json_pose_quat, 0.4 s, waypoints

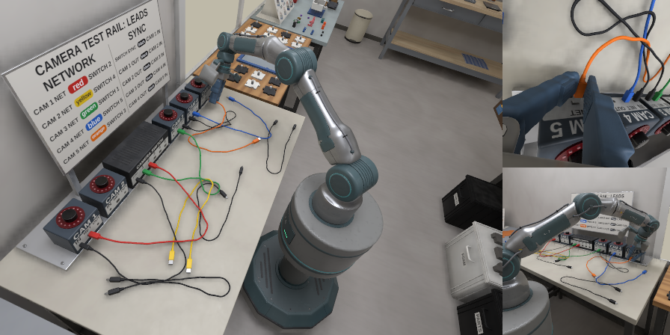R 489 -509 49, 18 33 -93, 35 86 38, 13. Base. Camera 504 561 842, -16 -65 -74, -98 5 17
{"arm": {"position": [0.489, -0.509, 0.049], "rotation": [0.057, 0.195, 0.962, 0.184], "gripper": 0.013}, "base": [0.000, 0.000, 0.000]}

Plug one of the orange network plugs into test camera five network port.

{"arm": {"position": [0.498, -0.512, 0.049], "rotation": [0.058, 0.191, 0.963, 0.182], "gripper": 0.000}}
